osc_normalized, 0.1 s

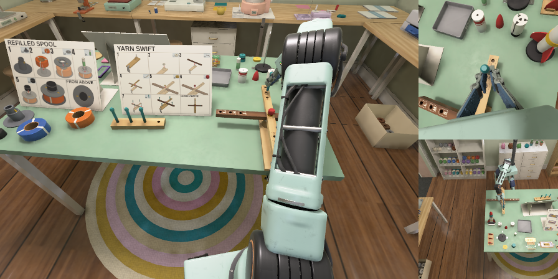R 729 -278 128, 51 13 -85, 24 -97 -1, 11. Base. Camera -2 122 597, 67 -11 -74, -16 -99 0

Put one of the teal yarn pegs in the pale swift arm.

[0.007, 0.005, -0.006, 0.000, 0.000, 0.000, 1.00, 0.000, 0.000, 0.000]
